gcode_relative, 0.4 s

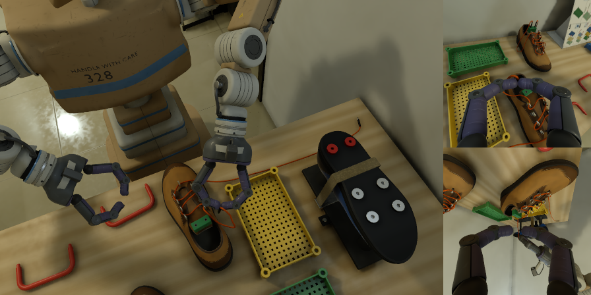R 521 -85 202, 41 59 -70, -82 57 0, 13, tips 0 -15 130, 0 15 131. L 617 76 192, 67 -47 -57, -45 -87 20, 0, tips 0 10 130, 0 -7 131. Base. Camera 802 29 794, -45 15 -88, 42 91 -5

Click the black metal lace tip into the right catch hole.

T1 G91 G1 X19.0 Y41.4 Z-3.1 A0.0 B0.0 C0.0 S13.0
T2 G91 G1 X1.9 Y-38.9 Z-26.4 A9.2 B-3.7 C-7.3 S0.0
